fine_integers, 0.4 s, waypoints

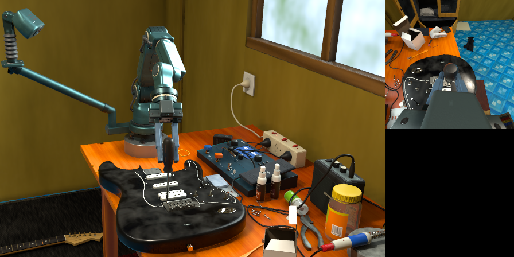R 455 -94 890, 65 -17 -74, -25 -97 0, 26. Camera 1474 -485 1359, -86 38 -34, 40 92 3
45453,-9434,89000,28249,-3534,10876,2607

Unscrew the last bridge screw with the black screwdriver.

45574,-9310,89001,26058,-8440,10054,0
